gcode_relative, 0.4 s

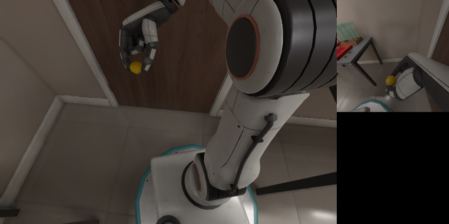R 416 178 845, -64 23 -73, 45 88 -12, 19, tips 21 38 176, 22 92 177, 9 64 89, -14 60 80, -31 59 72. Base. Head -10 60. Camera 7 145 1235, 49 -9 -87, -17 -98 0

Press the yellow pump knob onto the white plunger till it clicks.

G91 G1 X-0.1 Y-0.8 Z35.1 A0.0 B0.0 C0.0 S3.9
